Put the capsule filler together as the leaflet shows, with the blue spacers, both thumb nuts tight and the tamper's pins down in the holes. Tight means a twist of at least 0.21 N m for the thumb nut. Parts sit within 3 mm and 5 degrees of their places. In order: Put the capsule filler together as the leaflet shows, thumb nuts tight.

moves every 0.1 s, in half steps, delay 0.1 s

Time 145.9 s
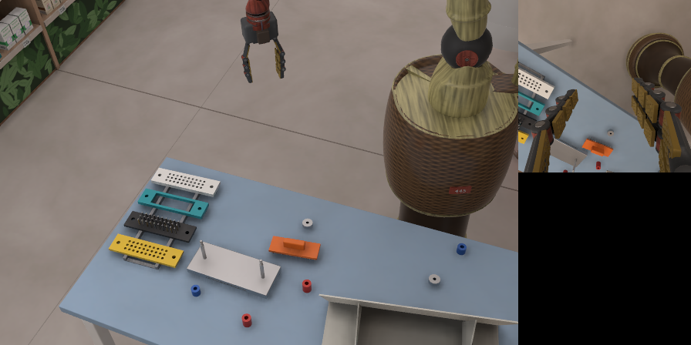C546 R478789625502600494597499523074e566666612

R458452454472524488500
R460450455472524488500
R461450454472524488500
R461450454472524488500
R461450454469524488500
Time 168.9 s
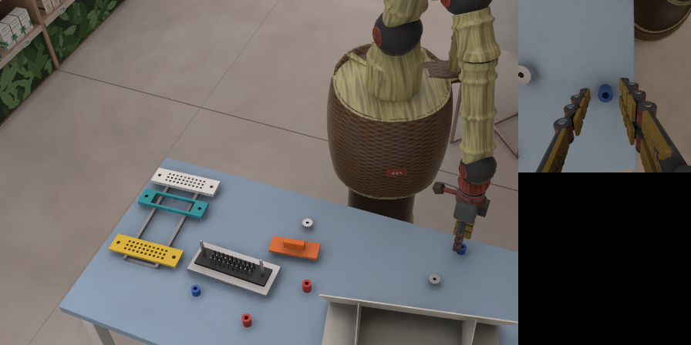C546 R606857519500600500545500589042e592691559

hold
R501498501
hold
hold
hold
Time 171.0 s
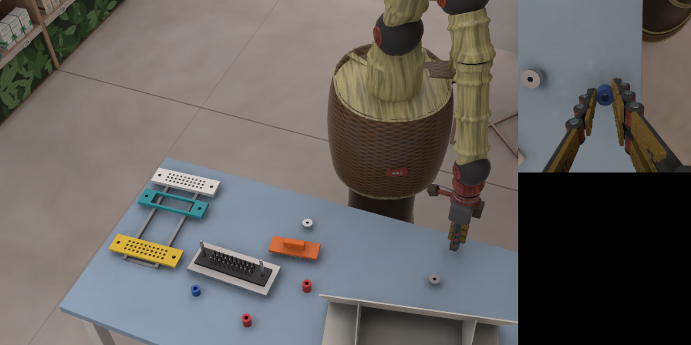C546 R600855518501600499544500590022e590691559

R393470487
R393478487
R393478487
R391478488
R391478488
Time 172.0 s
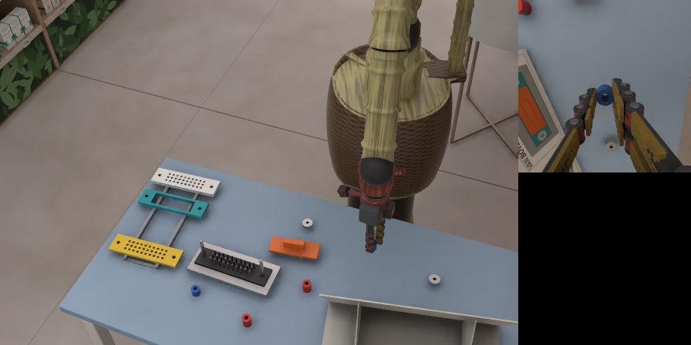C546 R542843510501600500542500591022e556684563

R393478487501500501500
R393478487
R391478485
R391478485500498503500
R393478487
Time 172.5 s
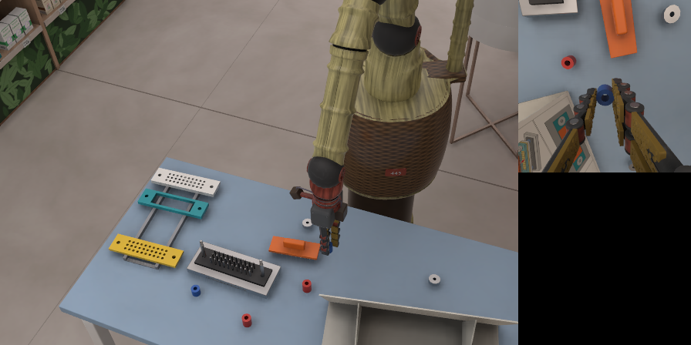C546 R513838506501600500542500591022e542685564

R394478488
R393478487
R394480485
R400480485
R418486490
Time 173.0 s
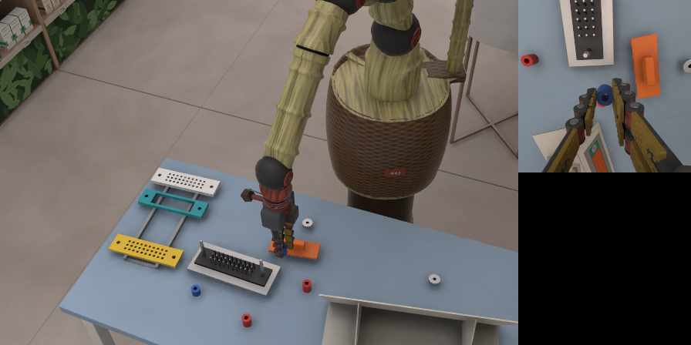C546 R481833502501600500541500591022e525690563

R442492495
R473494498
hold
hold
hold
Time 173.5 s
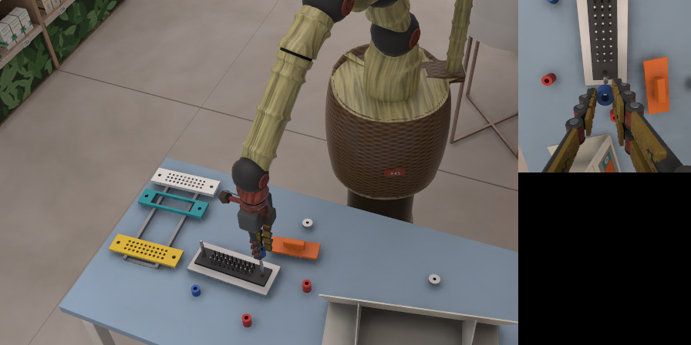C546 R473832501500600500541500591022e522692563

R500498503
hold
hold
R503496503
R504496504
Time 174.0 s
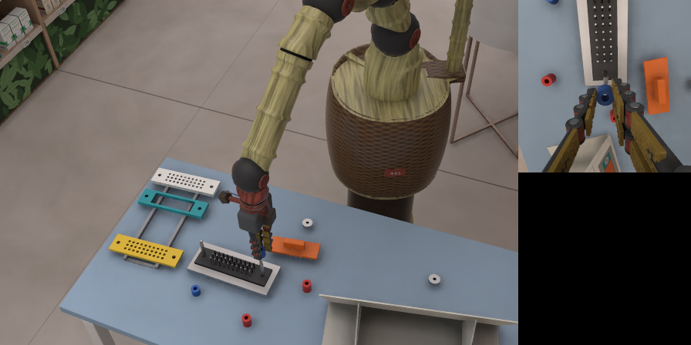C546 R473832501500600500541500591022e522692563

hold
hold
hold
R496508504
R491520508
R494526508
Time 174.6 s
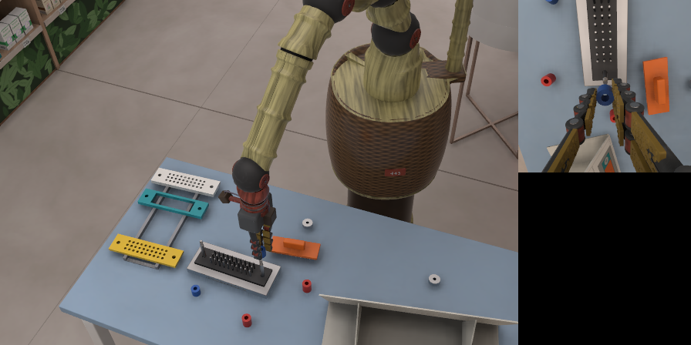C546 R473833501500600500541500591022e521692562

R500522506
R503512503
hold
hold
hold
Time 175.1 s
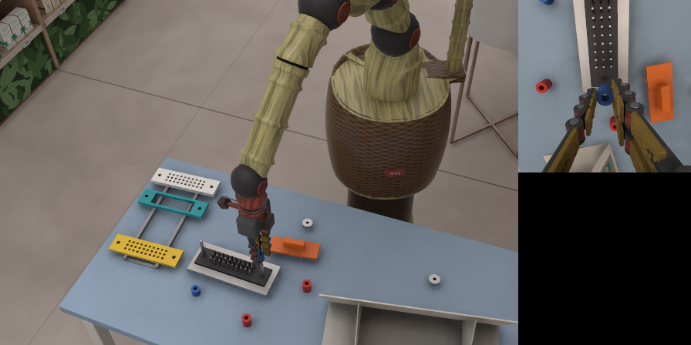C546 R472838502500600500541500591022e519695561

hold
hold
R503496500
R504494501
R504494501
hold
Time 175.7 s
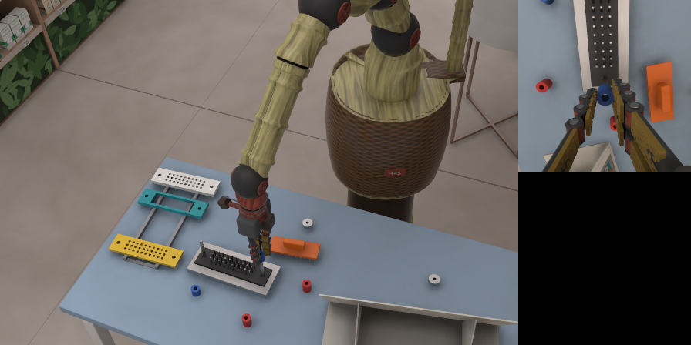C546 R472838502500600500541500591022e520695561

hold
hold
R503500503
R503504503
R503510503
R501514501
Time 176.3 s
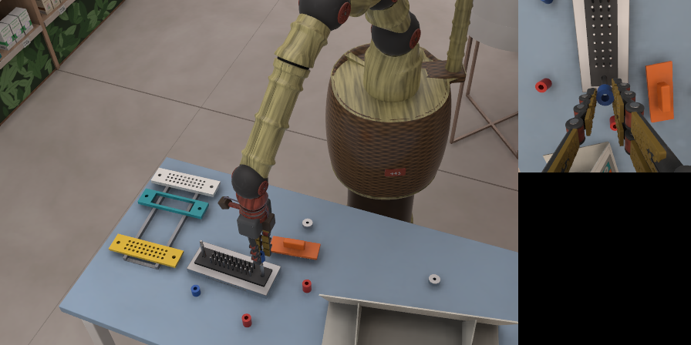C546 R472839502500600500541500591022e519696561

R503520503
R503526503
R501530501
R501530501
R503530503
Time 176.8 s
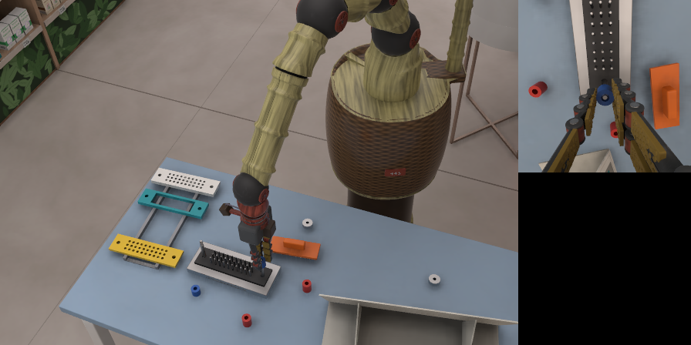C546 R472846501500600500541500591022e518700559

R503528503
R503530503
R503528503
R503520503
R501510501
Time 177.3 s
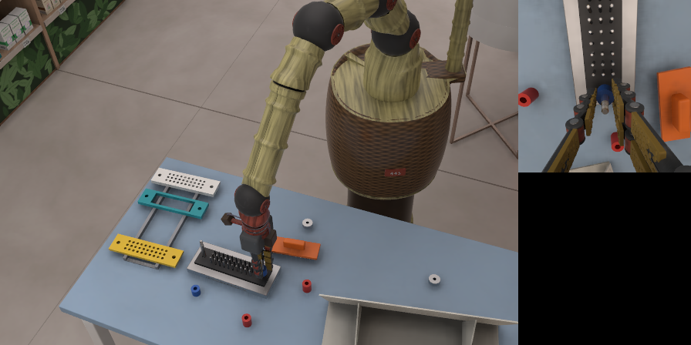C546 R472855502500600500541500591022e516706556

R501502501
hold
R503496503
hold
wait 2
R501498501500498500514
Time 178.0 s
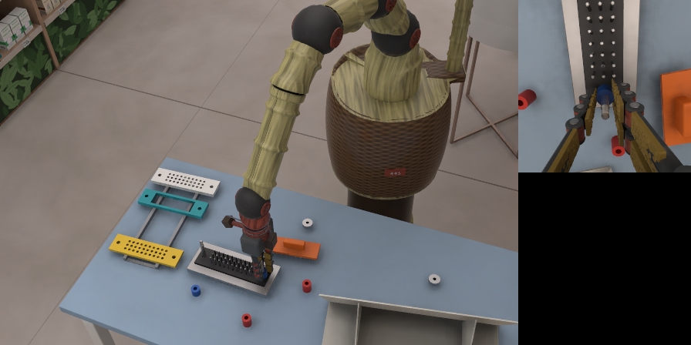C546 R472857502500600500541500591022e515707555

hold
hold
hold
hold
R503496503
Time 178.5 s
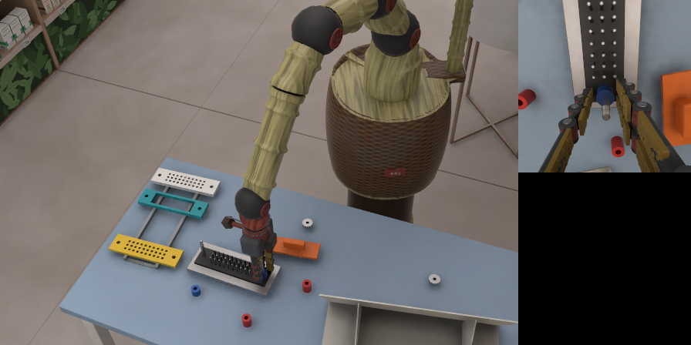C546 R472857501500600500541500591036e515707555

hold
hold
hold
R501474501
R501450501
R500420503
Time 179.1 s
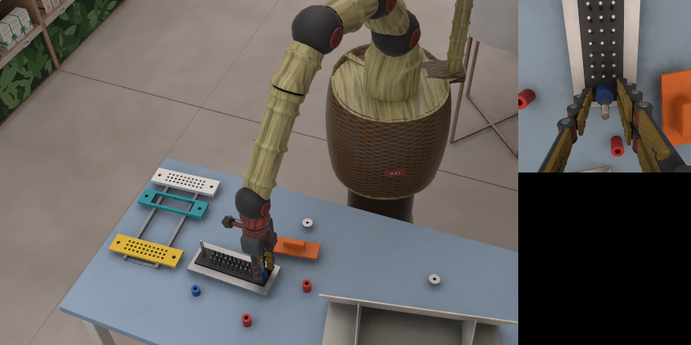C546 R472856502500600500541500591036e515706556

R499408504500500500506
R486414500
R468440498
R442478492
R420510489501498499500
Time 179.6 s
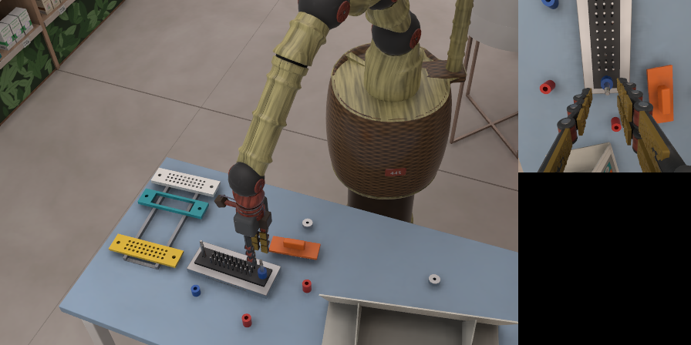C546 R467835501500600499541501591038e516697561

R411532488
R410540490
R411542491
R411540491
R415542490497498503500
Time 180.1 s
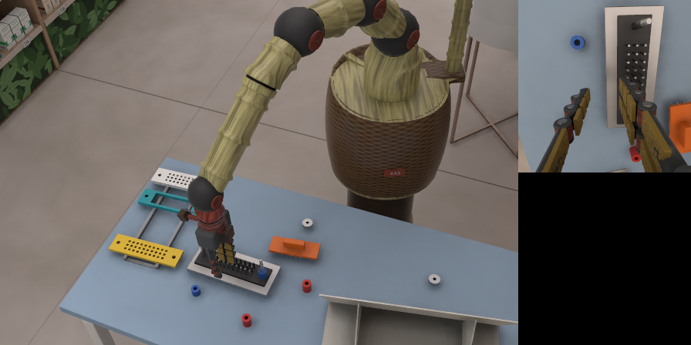C546 R445844498501600501540499592042e504711558

R424546490
R448544495
R470536498
R489518500
R500504503
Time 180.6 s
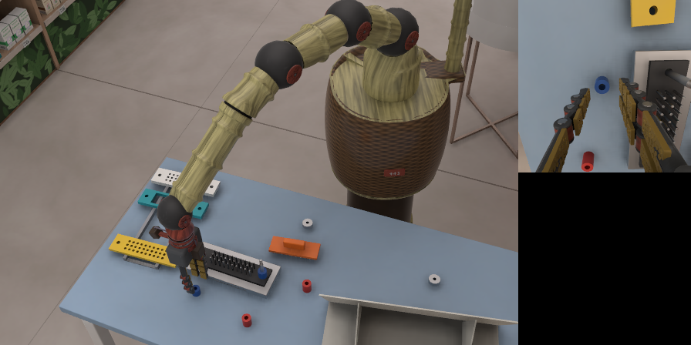C546 R428856495501600500539499592042e494729555

hold
hold
R501512499
R501526496
R504530499
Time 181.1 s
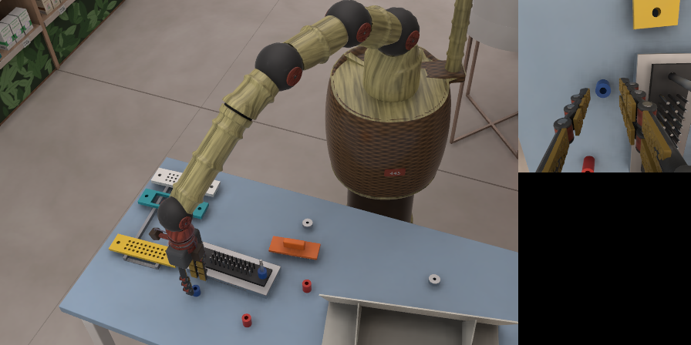C546 R427859495500600500539500592042e493733555

R503522500500500500475
R503510503
R503502503
hold
R503498503
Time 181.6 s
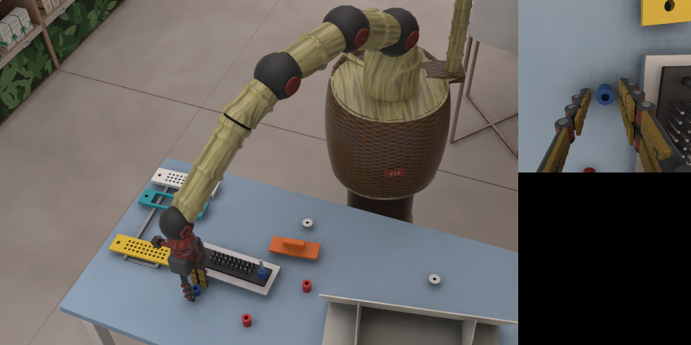C546 R427864495500600500539500592037e492735554

hold
hold
hold
R503496503500500500493
R503484503500500500504
R503462503
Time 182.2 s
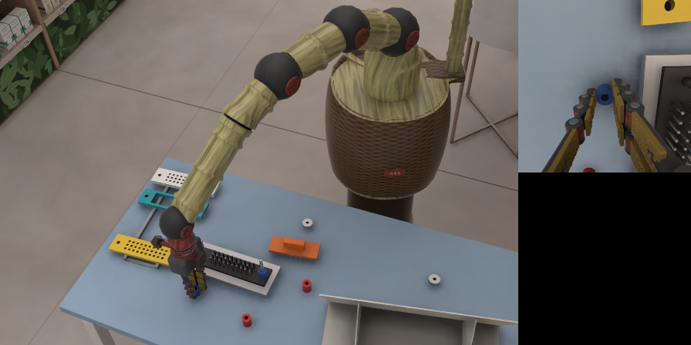C546 R427864495500600500539500592022e492736554

R504432507
R507408516
R512400533
R516404551500502500500
R520420570
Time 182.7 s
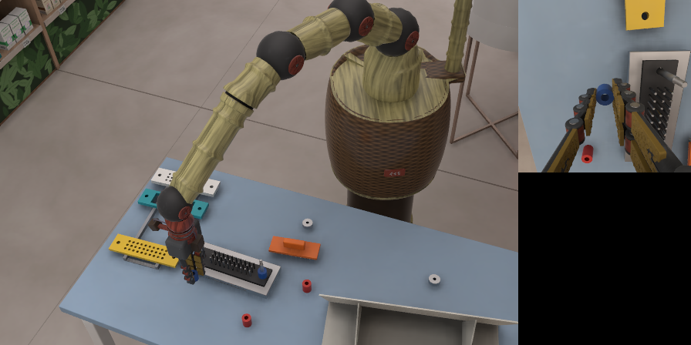C546 R428847498500600499539501592022e496721558

R524436582
R524456580
R520470564
R513484543503502497500
hold
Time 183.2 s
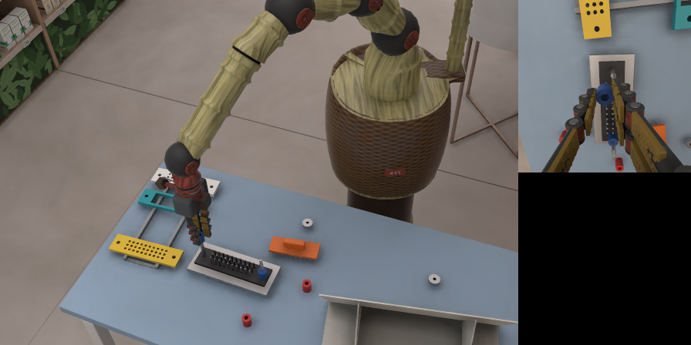C546 R434832518500600499540501592022e502700571

hold
hold
hold
hold
R503494506
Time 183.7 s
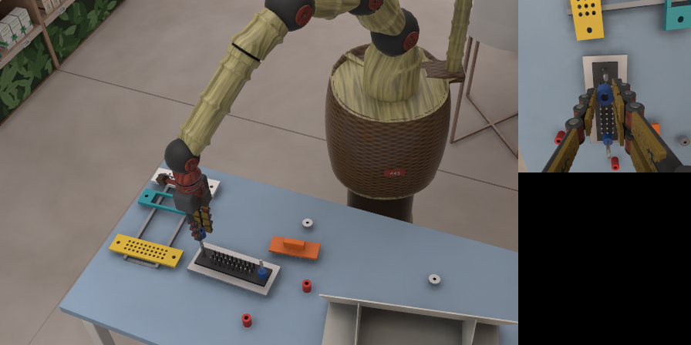C546 R434832518500600500541500591022e501700571

R503494506
R504494504
hold
hold
hold
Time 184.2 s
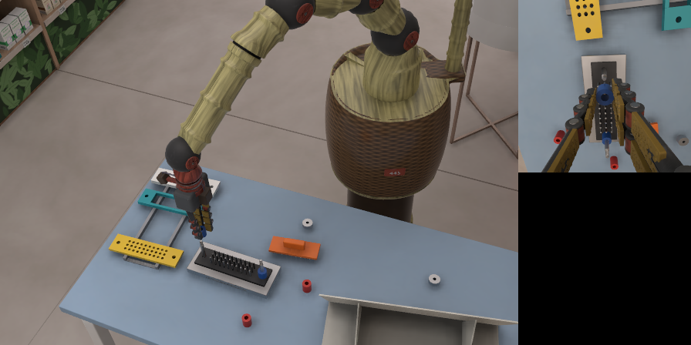C546 R434831519500600500541500591022e502700571

R494508506
R486520508
R490526507
R496522504
R503518503
R506512503
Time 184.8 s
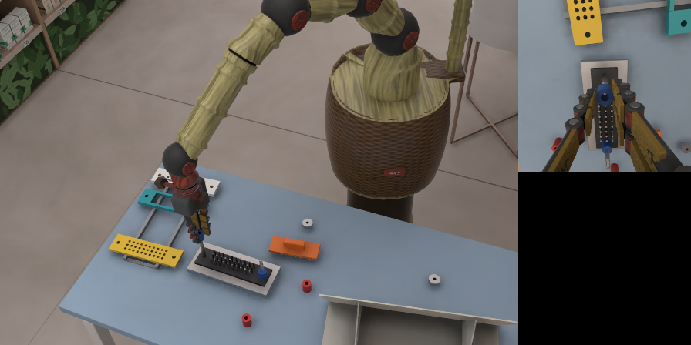C546 R432837520501600500541500591022e499704571

R506512503
R503514503
R500522503
R500528503
R501530501
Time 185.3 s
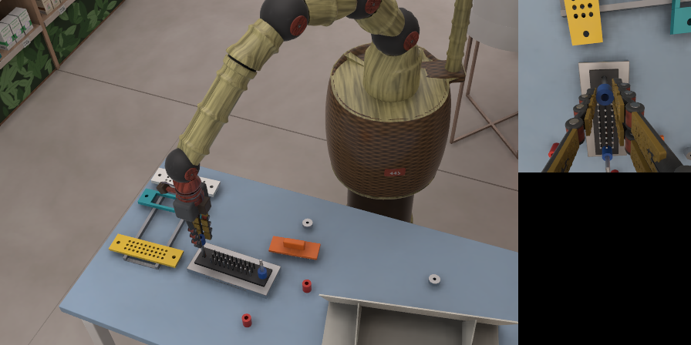C546 R432842520501600500541500591022e498707570

R504528501
R503528503
R503528503
R503530503
R503530503
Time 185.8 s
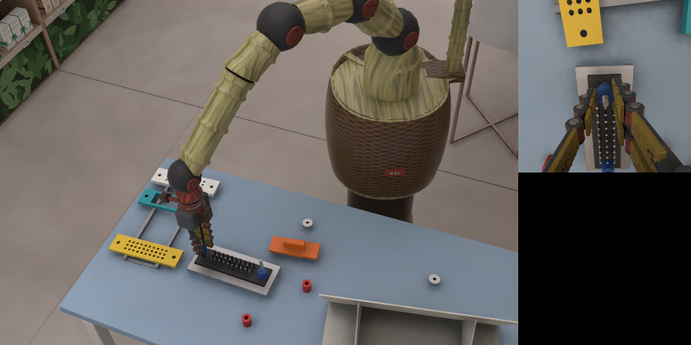C546 R432852520501600500541500591022e495714568

R501520501
R501510501
hold
R503496503
R503496503
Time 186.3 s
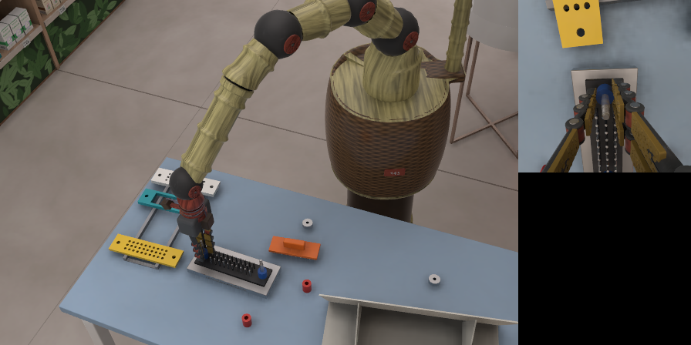C546 R432857520500600500541500591022e494716567

hold
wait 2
R501496501
R501498499
hold
hold
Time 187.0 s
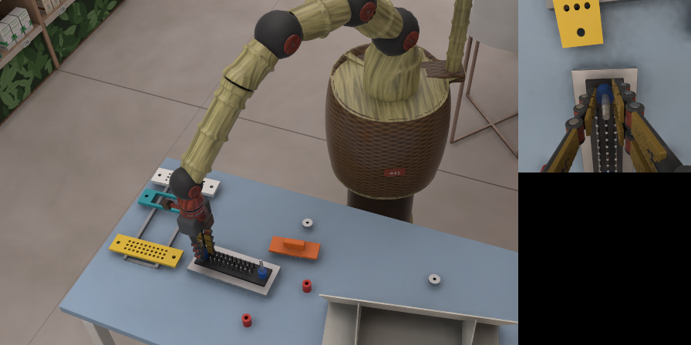C546 R432857519500600500541500591022e494716567

R501498501500500500514
R501500501
hold
hold
hold
hold
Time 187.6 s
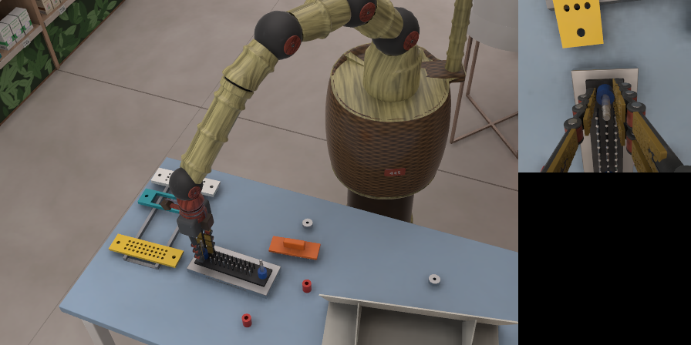C546 R432857519501600500541500591027e494717567

hold
hold
hold
R501472501
R501444501
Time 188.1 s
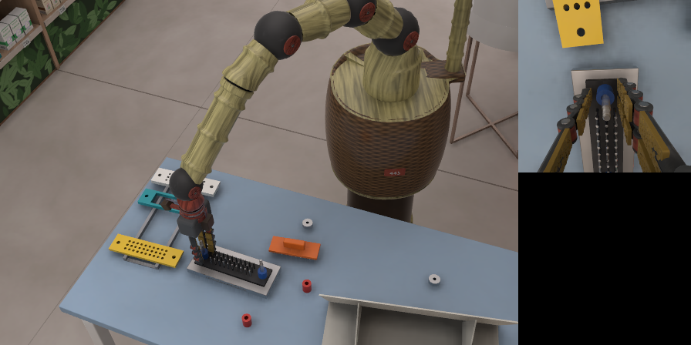C546 R432857519501600500541500591036e494716567

R501414501499498501500
R504402510500498500538
R495410530500498500500
R488436551
R480474577501498499500
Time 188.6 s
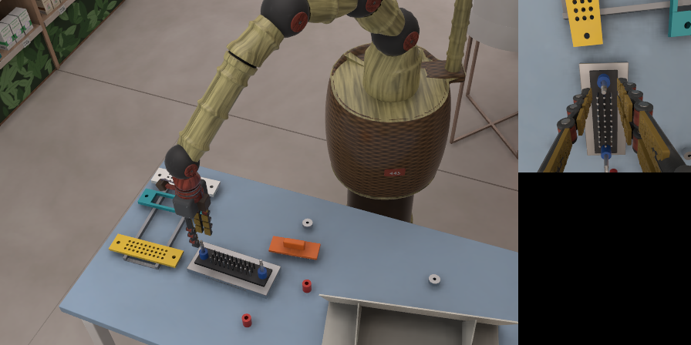C546 R431837522499600499540501592036e499703572

R474502597501496499500
R474520606
R474522606500498500500
R475522604
R475522604501498501500
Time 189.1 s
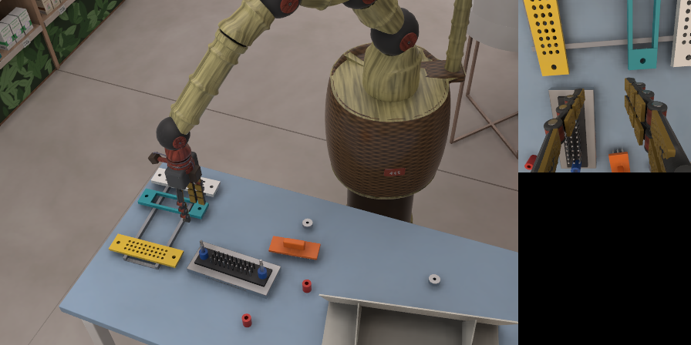C546 R424838546500600499537500593062e495700584

R475522604
R474522603500498500500
R475524604500498500500
R474524603501498501500
R476524596501498501500
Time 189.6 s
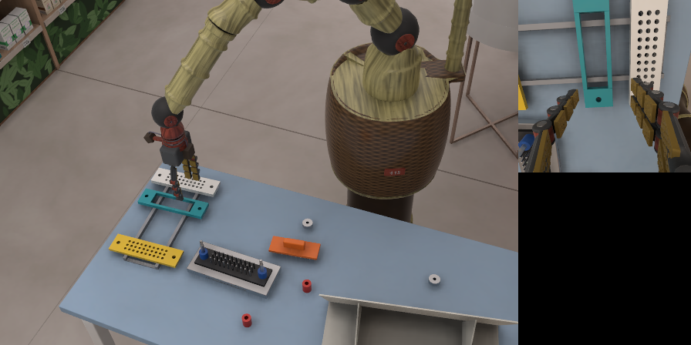C546 R416846576500600499536501593074e487703601

R480526583501498501500
R486530561
R492530535
R498518516
hold
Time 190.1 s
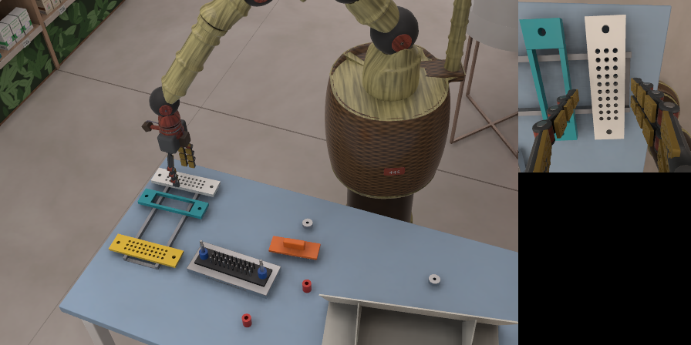C546 R411853592500600499535501594074e483707607

R501496501
hold
R503498503
R501510504
R499522504
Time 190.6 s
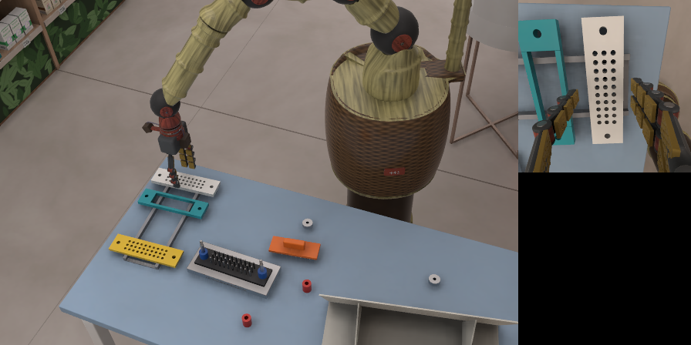C546 R411855593500600500535500594074e482708607

R499526504
R500522503500498500476
R504514501
R504504501500500500500
hold
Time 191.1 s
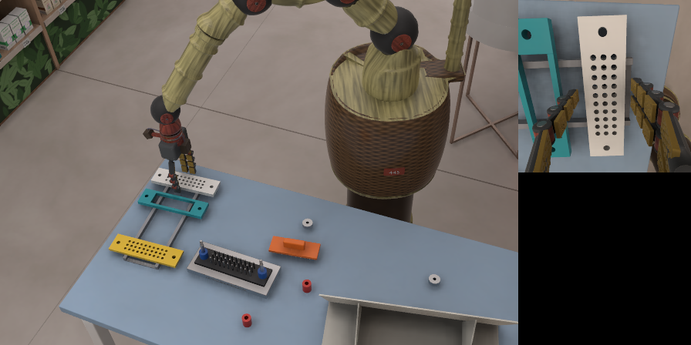C546 R411861593500600500534500594071e480713607

hold
hold
hold
R506476494
R512454483500500500492
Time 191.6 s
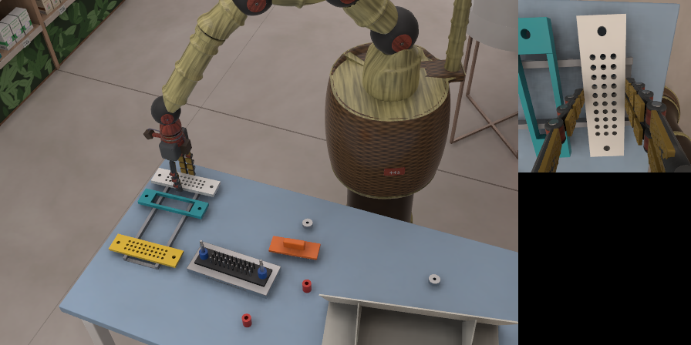C546 R411861593500600500534500594056e480712607

R522440457
R537442434500502500500
R544452416
R544464410500502500500
R546472409499502499500
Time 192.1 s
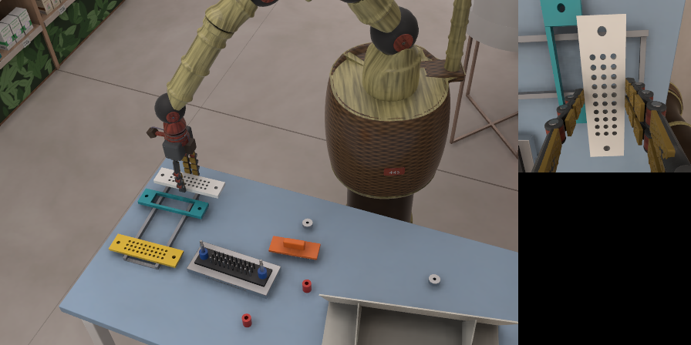C546 R418849580499600500535500594056e488703600

R546474409499502499500
R547472410499502499500
R547472410499502499500
R547472410
R546472409497502500500
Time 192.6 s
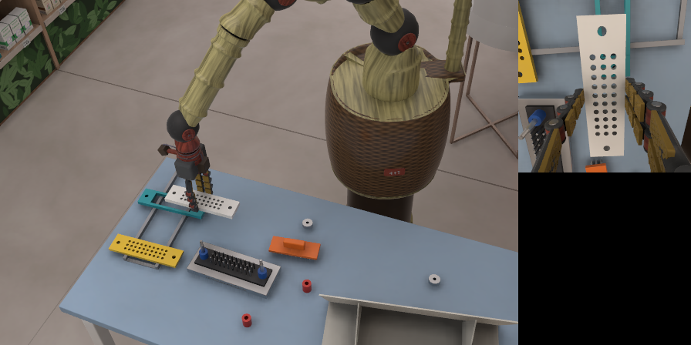C546 R430843554500600501537499593056e496698587

R546470409
R546472409500502500500
R546472409500502500500
R547476410499502499500
R543482417499502499500
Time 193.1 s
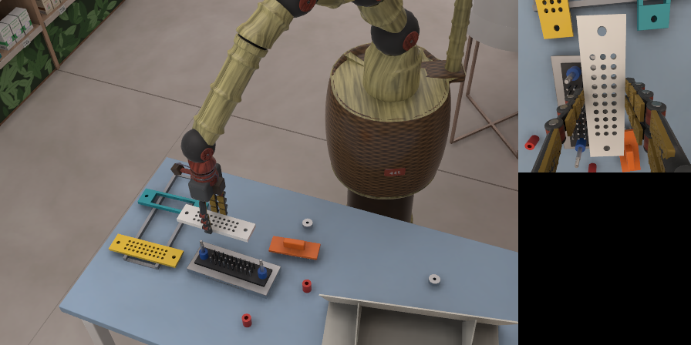C546 R443836527500600501539500592056e506696573

R538490427
R528504448497502500500
R519516468
R509514489
hold
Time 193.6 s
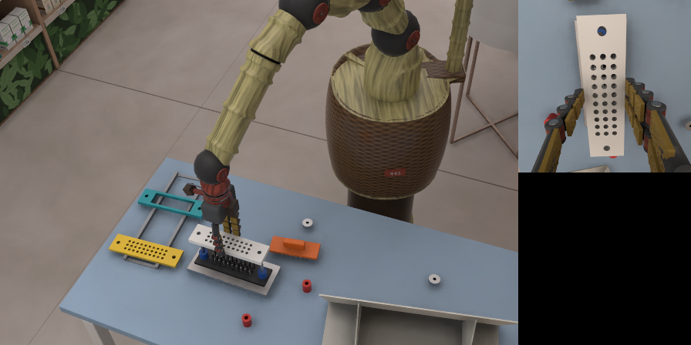C546 R451837512500600500540500591056e509698567

R503496503500500500500
hold
hold
R503500503
R503508503
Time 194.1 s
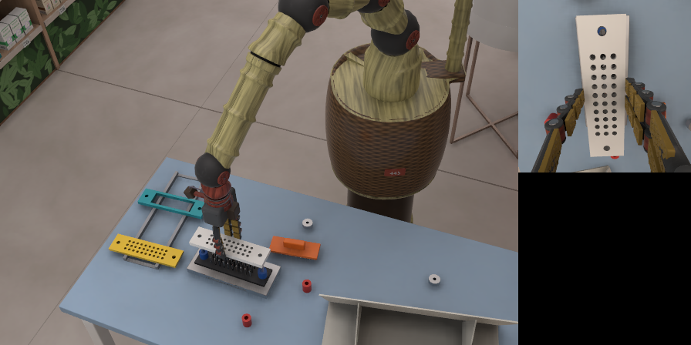C546 R451838511500600500540500591056e509699566

R503516503
R503520503
R503526503
R501534501
R503538503
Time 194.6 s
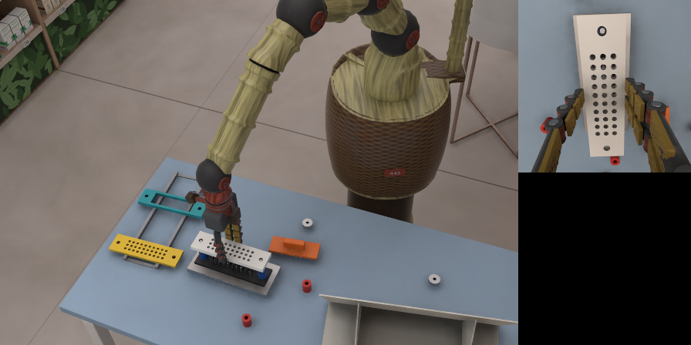C546 R451844511500600500540500591056e506704564

R503536503
R503524503
R503512503
R503502503499500501500
hold
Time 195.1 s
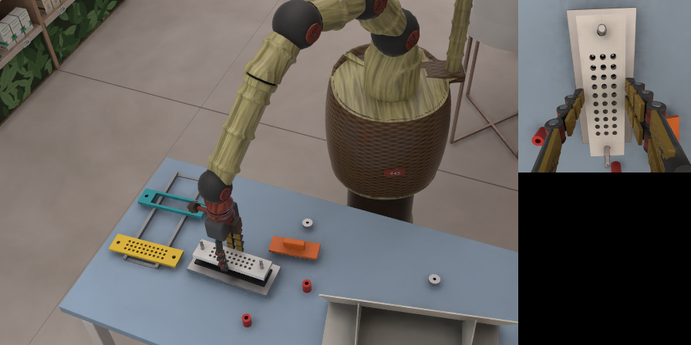C546 R451852511501600500541500591056e505708563

hold
R501500501501500501512
R501502501
hold
hold
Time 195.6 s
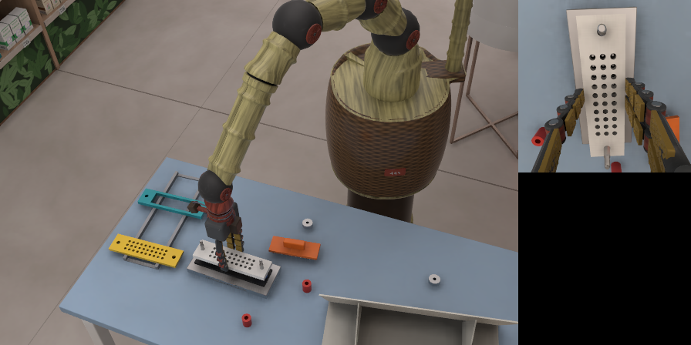C546 R451852511501600500541500591056e505708563

hold
hold
hold
hold
hold
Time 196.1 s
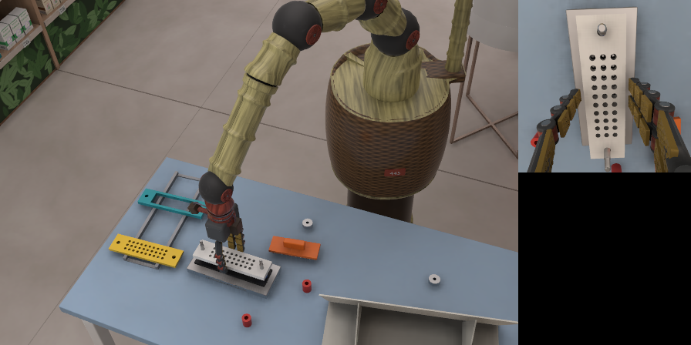C546 R451853511500600500541500591068e505708562

R493476504
R481458510500500500506
R453454517500498500500
R427468525500496500500
R410482528
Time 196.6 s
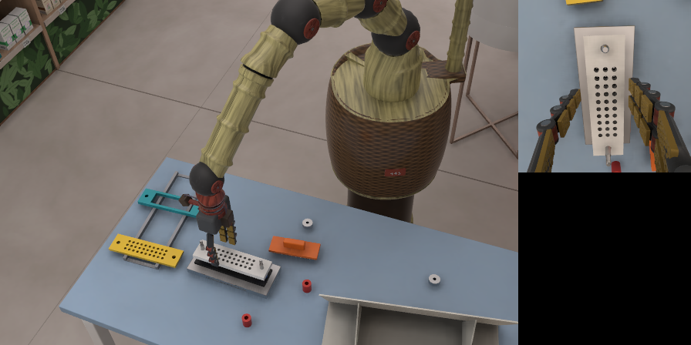C546 R441845514500600500539500592073e502706566

R403494529500498500500
R403500529500498500500
R406500529499496501500
R407500531
R406500532500498503500
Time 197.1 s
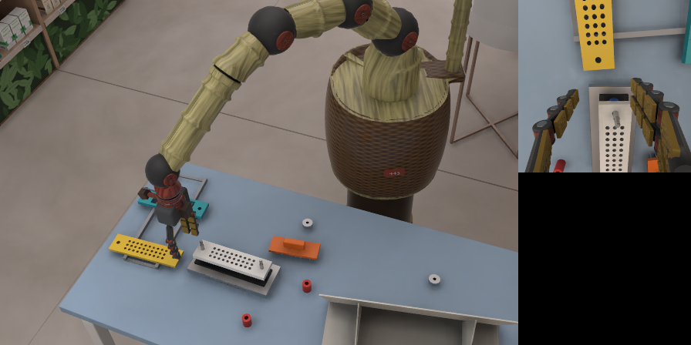C546 R417845521501600500537500593074e491715570

R405502531501498501500
R406506529500496503500
R416518525
R432526521499498501500
R457532516
